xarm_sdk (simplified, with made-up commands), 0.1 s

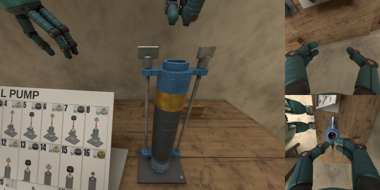R 364 -59 393, 1 2 -100, 100 8 1, 16, tips 0 -17 145, 12 16 146, -12 16 146. L 502 242 333, 35 -15 -93, 37 93 -1, 74, tips 0 46 145, 12 -45 146, -12 -45 147. Base. Head 0 29. Camera 199 0 353, 88 0 -48, 0 -100 0
right.set_servo_cartesian([363.9, -59.1, 392.9, 179.5, -0.9, 94.6])
right.set_gripper_position(106)
right.move_thumb(0.0, -16.8, 145.2)
right.move_index(11.5, 15.8, 146.1)
right.move_middle(-11.5, 16.2, 146.4)
left.set_servo_cartesian([502.3, 241.7, 332.8, -179.2, 22.3, 158.6])
left.set_gripper_position(500)
left.move_thumb(0.0, 46.2, 145.4)
left.move_index(11.5, -45.0, 146.4)
left.move_middle(-11.5, -45.0, 146.6)
base.move(0.0, 0.0, 0.0)
head.move(-0.1, 28.9)

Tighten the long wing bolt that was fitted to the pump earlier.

right.set_servo_cartesian([364.9, -81.0, 391.9, 179.5, -0.9, 103.1])
right.set_gripper_position(105)
right.move_thumb(0.0, -16.9, 145.2)
right.move_index(11.5, 15.0, 146.1)
right.move_middle(-11.5, 16.3, 146.4)
left.set_servo_cartesian([502.4, 241.4, 333.2, -179.3, 22.3, 158.6])
left.set_gripper_position(503)
left.move_thumb(0.0, 46.5, 145.4)
left.move_index(11.5, -45.3, 146.4)
left.move_middle(-11.5, -45.1, 146.5)
base.move(0.1, 0.0, 0.0)
